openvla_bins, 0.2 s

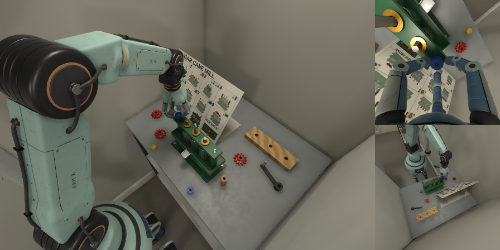R -39 -50 777, 8 57 82, -84 -41 37, 35, tips 0 -25 147, 22 13 147, -22 13 147. Base. Camera 1659, -7 -57 -82

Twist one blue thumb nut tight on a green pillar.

127 128 128 122 78 58 63 128 128 128 128 128 128 128 128 128 128 128 128
